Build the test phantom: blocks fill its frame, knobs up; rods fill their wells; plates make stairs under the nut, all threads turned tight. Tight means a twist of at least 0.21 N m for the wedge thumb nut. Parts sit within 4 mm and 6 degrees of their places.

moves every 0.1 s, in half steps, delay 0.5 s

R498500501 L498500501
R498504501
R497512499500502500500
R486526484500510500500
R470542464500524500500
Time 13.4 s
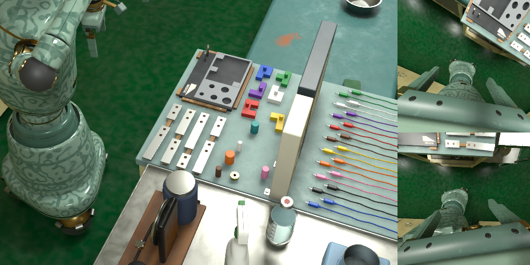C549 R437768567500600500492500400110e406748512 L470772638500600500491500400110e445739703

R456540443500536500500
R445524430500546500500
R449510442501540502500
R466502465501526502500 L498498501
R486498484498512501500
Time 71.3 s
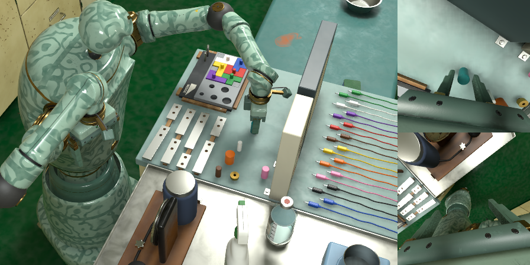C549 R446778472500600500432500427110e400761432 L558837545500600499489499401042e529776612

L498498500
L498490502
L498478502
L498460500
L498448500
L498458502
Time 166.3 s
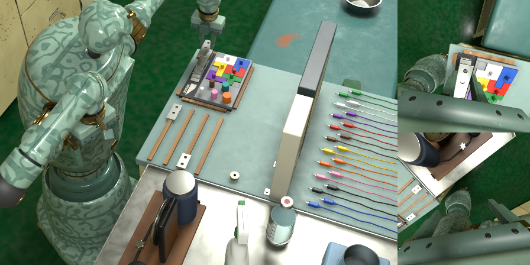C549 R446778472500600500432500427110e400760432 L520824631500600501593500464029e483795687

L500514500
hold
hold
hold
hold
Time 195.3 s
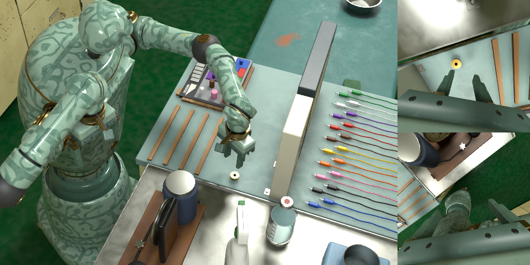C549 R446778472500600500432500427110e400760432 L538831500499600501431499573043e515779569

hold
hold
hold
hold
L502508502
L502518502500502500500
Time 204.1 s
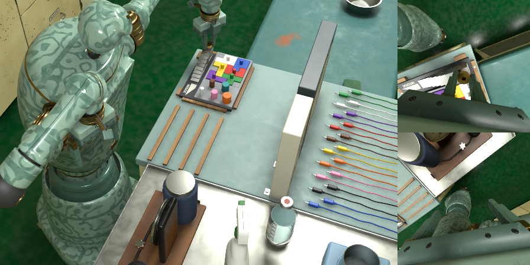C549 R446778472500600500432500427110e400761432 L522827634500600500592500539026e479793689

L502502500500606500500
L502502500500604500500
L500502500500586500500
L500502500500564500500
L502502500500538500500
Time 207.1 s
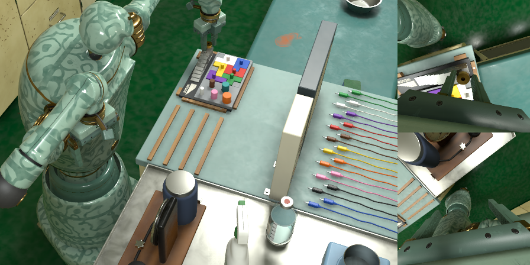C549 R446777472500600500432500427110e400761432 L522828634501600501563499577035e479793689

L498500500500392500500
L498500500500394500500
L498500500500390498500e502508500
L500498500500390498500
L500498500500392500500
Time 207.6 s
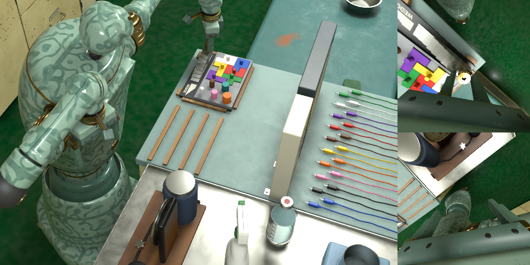C549 R446778472500600500432500427110e400761432 L523827634500600501466499594035e479793688

L500498500500392500500
L498500502500392500500
L498500500498392500500
L500500500498392500500
L500500500500392500500
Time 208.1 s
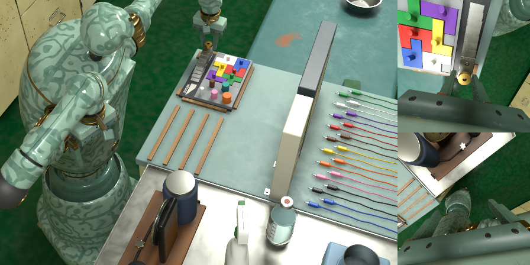C549 R446778472500600500432500427110e401761432 L523827634500600501402500521035e480794688

L498500500500402500500
Re500500498 L498500500500424500500e502508498
L500498500500450500465
L500498500500478500500
L500500500500496500500
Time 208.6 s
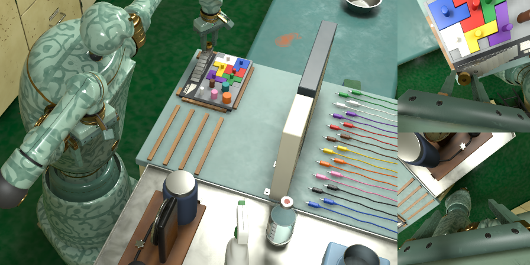C549 R446778472500600500432500427110e401761432 L522828634500600500432500427035e479794688

hold
L500500500500514500500
L500500500500538500500
L500500500500566500500
L500500502500590500500
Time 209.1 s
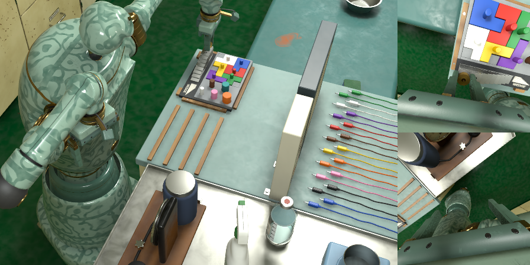C549 R446778472500600500432500427110e401761432 L522827634500600500465500406026e480795688

L500500502500604500500
L500500502500608500500
L500500502500610500500
L502500502500610500500
Re500500498 L502500502502610500500e502504498
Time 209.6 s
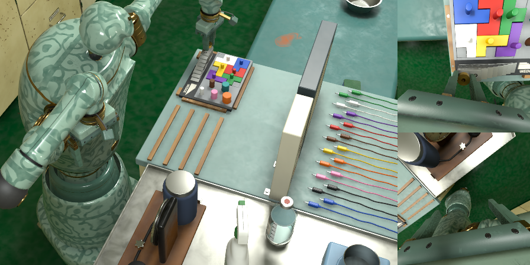C549 R446778472500600500432500427110e401761432 L522827634500600500427500432026e479795688

L502500502502612500500
L504500502500608500500
L504500502502610500500
L504500502502610500500
L504500502500610500500
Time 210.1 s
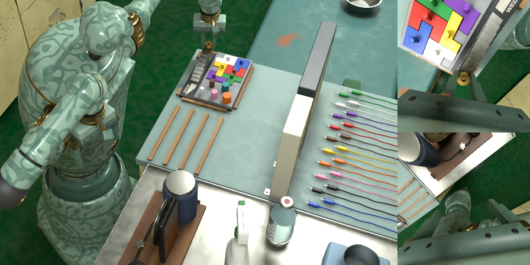C549 R446778472500600500432500427110e401761431 L522827634500600500404500527026e479794688

L506500502500608500500
L506498500502610500500
L506498500500610498500e504502500
L506498500500608498500
L506498498500608498500
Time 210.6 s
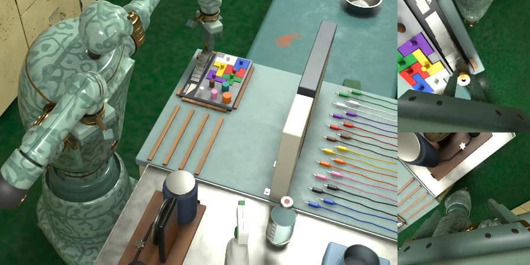C549 R446778472500600500432500427110e401761431 L522828634500600500474500597026e478794689

L504498498498610498500
L504498498498610498500
L504498498500610500500
L504498496500610500500e506504500
L502498496498610500500
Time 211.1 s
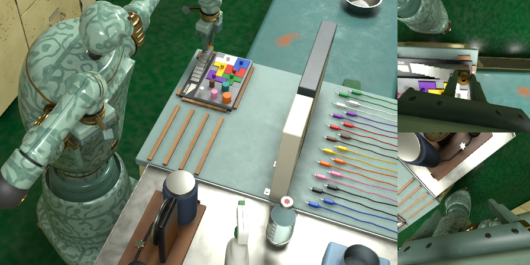C549 R446777472500600500432500427110e401761431 L522828635500600501569500572026e478793689

L502498496498610500500
L502498496500610500500
L500498498500610500500
L500498498500610502500
L500498498500598502500
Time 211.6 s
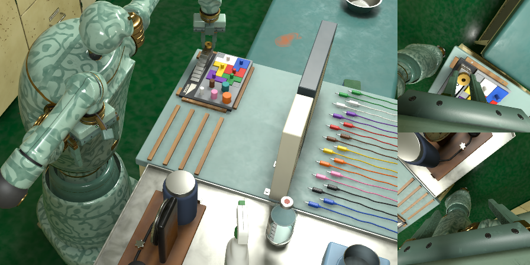C549 R446777472500600500432500427110e401761432 L522828635500600500597500477026e478793689

L500498498500578500500e508502499
L500498498500550500500
L500498500500522500500
hold
hold
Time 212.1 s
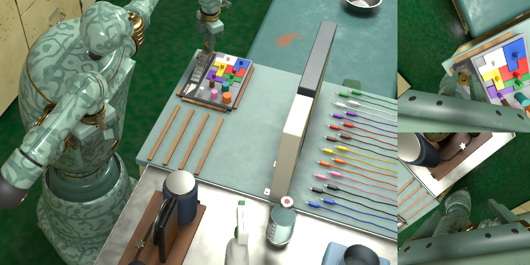C549 R446777472500600500432500427110e401761432 L522828634500600500533500406026e478791689

hold
L500498500500500500510
L500498500500500500509
L498498500
hold
L498498500500486500500
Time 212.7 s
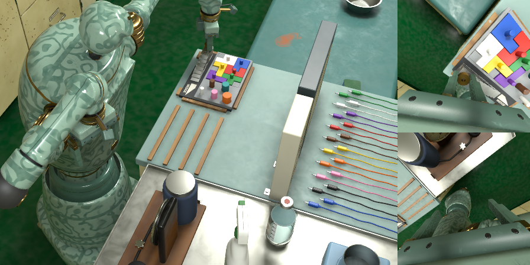C549 R446778472500600500432500427110e401761431 L522828634500600500511500401026e478792689

L500500500500464500500
L500500500500436500500
L500500500500410500500
L498498500500396500500
L498498500500394500500
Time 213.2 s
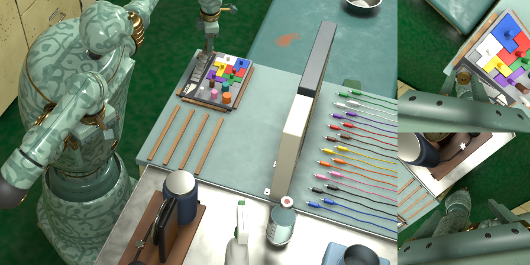C549 R446778472500600500432500427110e401761431 L522827634500600500515500401035e478792689

L500500500500390500500e504508502
L500500500500392498500
L500498500500390498500
L498498500500392500500
L498500500500392500500
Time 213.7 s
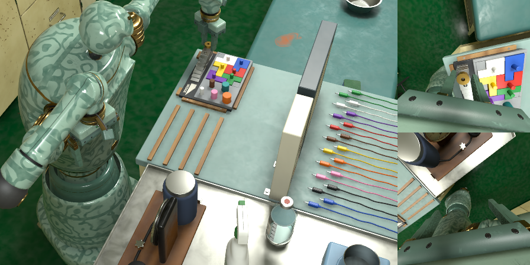C549 R446778472500600500432500427110e401761431 L522827634500600500583500444035e478792689

L500500500500394498500
L500500502500392498500
L500498502500392500500
L500498500498392500500e504506500
L500500500500392498500
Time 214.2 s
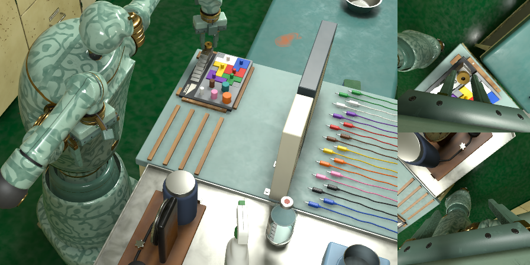C549 R446778472500600500432500427110e401761431 L522827634500600501591500541035e479793689

L498500500500392500500
L498500500500392500500
L498500500500392500500
L498500500500392500500
L498498500500392500500
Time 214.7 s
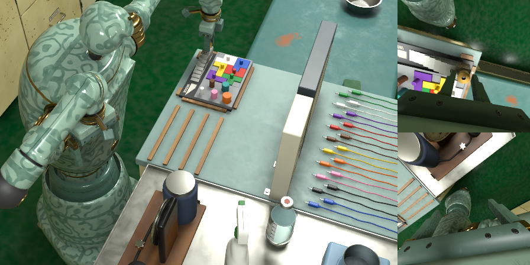C549 R446778472500600500432500427110e401761432 L523827634501600501513499599035e479794689

Re500500498 L500498500500392500500e504508498
L500500500500392500500
L500500500500392498500
L498500500500392500500
L498498500500392500500
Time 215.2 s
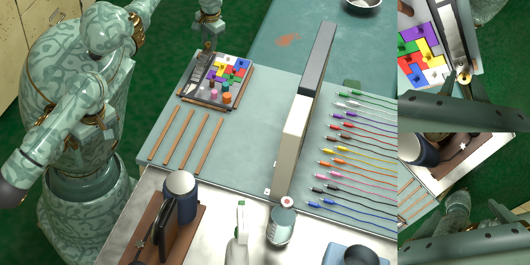C549 R446778472500600500432500427110e401761432 L522827634500600501422500563035e479794688

L500498500500390500500
L500500500500392500500
L498500500500404500500
L498500500500422500500
L500498500500450500500
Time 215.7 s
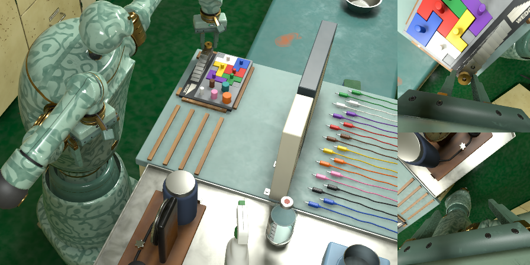C549 R446778472500600500432500427110e401761431 L522827634500600501406500466035e479795688

L500498500500478500500
hold
hold
L498500500500502500465
hold
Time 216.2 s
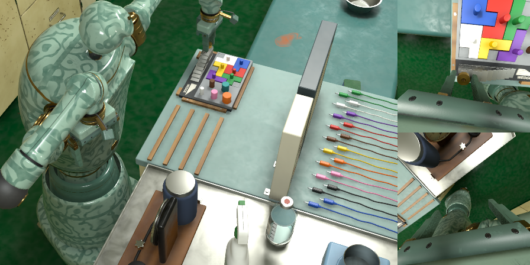C549 R446778472500600500432500427110e401761431 L522827634500600501458500409035e479794688

hold
hold
L500500500500512500500
L500500502500536500500e500506502
L500500502500566500500
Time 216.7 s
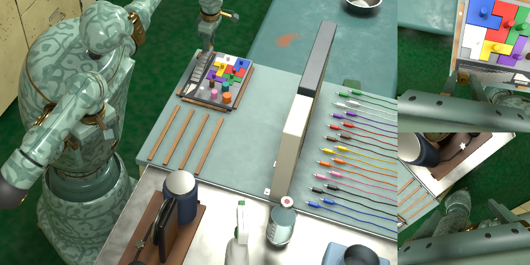C549 R446778472500600500432500427110e401761431 L522827634500600501459500409026e479794688

L500500502500590500500
L500500502500604500500
L500500502500608500500
L500500502500610500500
L502500502500610500500e502502500
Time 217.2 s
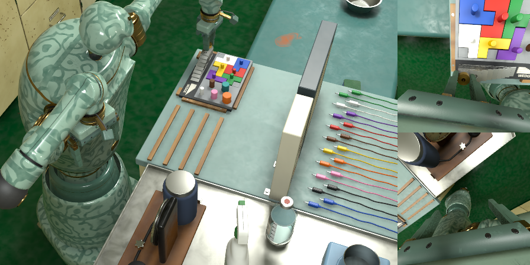C549 R446778472500600500432500427110e401761431 L522827634500600501437500422026e480795688

L502500502500608502500
L502500502500610502500
L504498502500610500500
L504498502500610500500
L504498502500610500500
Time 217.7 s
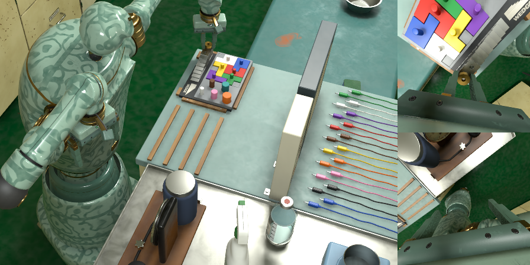C549 R446778472500600500432500427110e401761432 L522828634500600501401500511026e479794688

L504498502500610498500e504502500
L506498502500608498500
L506498500500608498500
L506498500500610498500
L506498500500608498500
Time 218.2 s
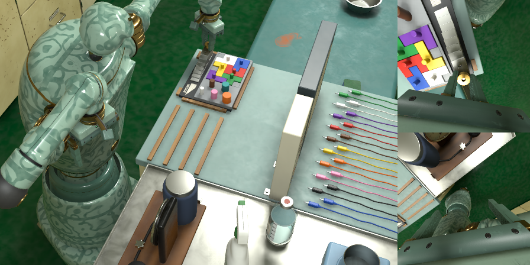C549 R446777472500600500432500427110e401761432 L522828634499600500458500591026e479793689

L506498498500608498500
L504498498500608500500
L504498498500610500500e504502500
L504498498500610500500
L504498496500610500500
